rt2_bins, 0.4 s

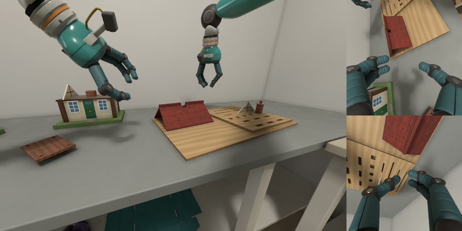R 426 -572 163, 7 -23 -97, 99 8 5, 15, tips 0 -17 145, 12 16 147, -12 16 147. L 459 -212 165, 0 -70 -72, -64 55 -54, 59, tips 0 39 137, 12 -38 138, -12 -38 138. Base. Head -46 18. Camera 159 -68 187, 66 -68 -31, -72 -70 0

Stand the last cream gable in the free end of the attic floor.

0 128 128 128 128 128 128 222 128 128 128 128 128 128 128 128 128 128 128 128 128 128 128 136 128 128 128 128 128 128 128 128 128 91 106 103 128 128
